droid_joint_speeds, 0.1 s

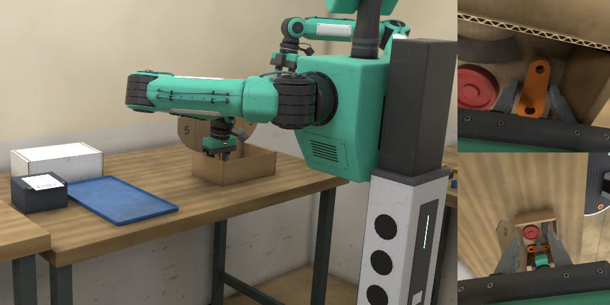R joints 120 50 -104 114 116 -82 -27, 506 -187 284, 1 18 -98, -100 2 -1, 44. L joints 88 29 -105 109 -101 75 -98, 523 80 21, 7 0 -100, 0 100 0, 48. Torso joints 580. Base. Camera -840 1307 571, 71 -66 -25, -67 -74 5

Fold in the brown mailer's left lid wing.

[0.03, -0.22, 0.05, -0.13, 0.04, -0.05, 0.09, 0.60, 0.18, 0.05, 0.13, 0.09, 0.21, 0.15, -0.02, 0.56, 0.003, 0.000, 0.000, 0.00]
